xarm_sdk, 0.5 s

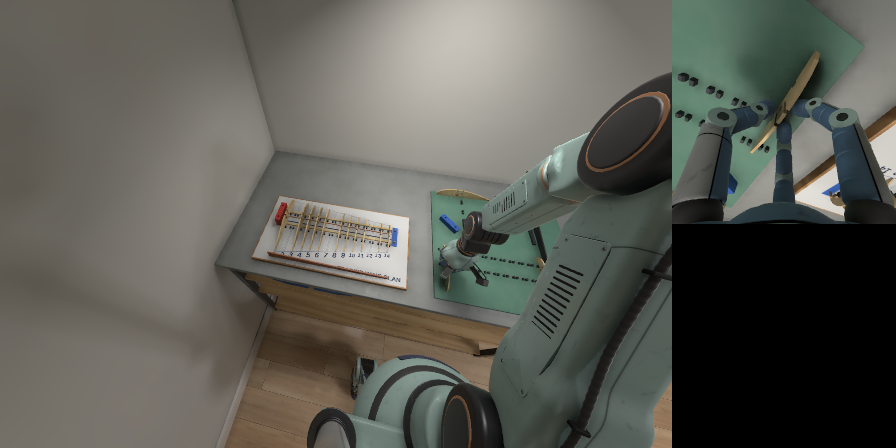R 384 -79 37, 0 -5 -100, 1 100 -5, 20, tips 0 -18 147, 15 9 146, -15 9 146. Base. Camera 37 224 737, 53 11 -84, 20 -98 0
arm.set_servo_cartesian([383.6, -79.3, 36.9, -176.9, 0.1, 179.6])
arm.set_gripper_position(119)
arm.move_thumb(0.0, -18.3, 146.7)
arm.move_index(15.4, 8.9, 146.3)
arm.move_middle(-15.5, 9.1, 146.5)
base.move(0.0, 0.0, 0.0)

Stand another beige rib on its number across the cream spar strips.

arm.set_servo_cartesian([383.6, -79.2, 37.3, -176.9, 0.2, 179.5])
arm.set_gripper_position(56)
arm.move_thumb(0.0, -12.2, 146.8)
arm.move_index(11.4, 6.9, 146.3)
arm.move_middle(-10.9, 5.8, 146.6)
base.move(-0.1, 0.0, 0.0)
